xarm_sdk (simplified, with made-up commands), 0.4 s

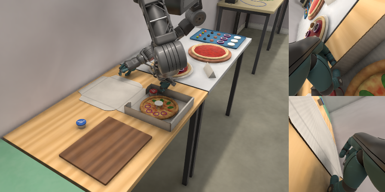R 311 -21 19, 60 28 -75, 11 90 43, 29, tips 16 16 107, 16 77 107, 6 43 74, -10 41 66. L 14 40 25, 30 -3 -95, 13 99 1, 0, tips 17 -37 106, 19 -52 108, 6 -44 67, -10 -40 60. Base. Camera -420 1196 811, 36 -75 -55, -90 -43 0
right.set_servo_cartesian([310.6, -20.9, 19.3, 150.3, 30.9, 156.9])
right.set_gripper_position(257)
right.move_thumb(15.8, 16.3, 106.8)
right.move_index(16.1, 77.3, 107.3)
right.move_middle(6.3, 43.4, 74.4)
right.move_ring(-10.0, 40.5, 66.4)
left.set_servo_cartesian([14.4, 39.9, 25.4, 179.7, 17.4, 172.5])
left.set_gripper_position(0)
left.move_thumb(17.4, -37.4, 105.8)
left.move_index(19.0, -52.0, 108.0)
left.move_middle(6.3, -43.6, 67.2)
left.move_ring(-9.6, -40.4, 59.9)
base.move(0.0, 0.0, 0.0)

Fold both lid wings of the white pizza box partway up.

right.set_servo_cartesian([310.7, -20.6, 19.3, 150.3, 30.9, 156.9])
right.set_gripper_position(262)
right.move_thumb(15.9, 15.9, 106.7)
right.move_index(16.0, 77.6, 107.0)
right.move_middle(6.3, 44.1, 74.5)
right.move_ring(-10.0, 40.1, 66.1)
left.set_servo_cartesian([14.8, 40.5, 41.1, 179.7, 17.4, 172.5])
left.move_thumb(17.9, -40.2, 104.5)
left.move_index(19.4, -48.3, 105.7)
left.move_middle(6.3, -44.5, 65.7)
left.move_ring(-9.6, -41.4, 59.1)
base.move(0.0, -0.1, 0.0)
